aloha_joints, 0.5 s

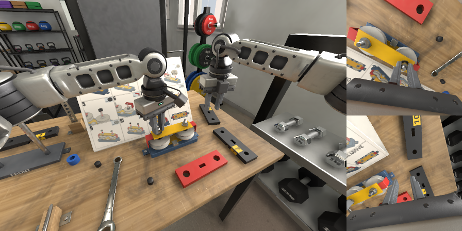R joints 100 26 -89 70 -83 98 -146, 540 -152 123, 0 0 -100, 18 -98 0, 30. L joints 95 21 -84 91 95 -97 -66, 446 48 97, 0 0 -100, -68 73 0, 16. Torso joints 229. Base. Head 0 36. Camera 128 0 379, 81 0 -58, -1 -100 0
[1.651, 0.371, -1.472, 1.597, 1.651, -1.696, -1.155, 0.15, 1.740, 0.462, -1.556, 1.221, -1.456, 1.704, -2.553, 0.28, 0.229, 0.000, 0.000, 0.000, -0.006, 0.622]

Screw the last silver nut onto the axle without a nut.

[1.631, 0.369, -1.445, 1.598, 1.627, -1.715, -2.327, 0.00, 1.741, 0.461, -1.556, 1.220, -1.456, 1.705, -2.553, 0.28, 0.229, 0.000, 0.000, 0.000, -0.004, 0.621]
